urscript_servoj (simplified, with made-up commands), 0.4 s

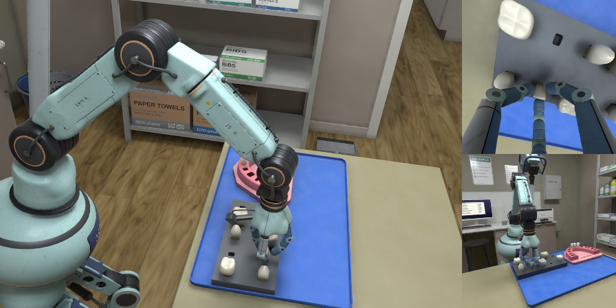R joints 24 31 92 5 48 -89, 472 -221 60, 0 0 -100, 48 88 0, 22, tips 0 -18 147, 17 10 147, -16 10 147. Torso joints 228. Base. Camera 246 -971 905, 13 80 -59, 99 -13 5
servoj([0.4240, 0.5414, 1.6030, 0.0912, 0.8421, -1.5538])
rq_move(215)
set_thumb([0.000, -0.018, 0.147])
set_index([0.017, 0.010, 0.147])
set_middle([-0.016, 0.010, 0.147])
set_torso([0.228])
set_base([0.000, 0.000, 0.0000])

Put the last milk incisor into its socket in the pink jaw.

servoj([0.4239, 0.5464, 1.6065, 0.0922, 0.8331, -1.5548])
rq_move(255)
set_thumb([0.000, -0.013, 0.146])
set_index([0.011, 0.006, 0.147])
set_middle([-0.010, 0.006, 0.147])
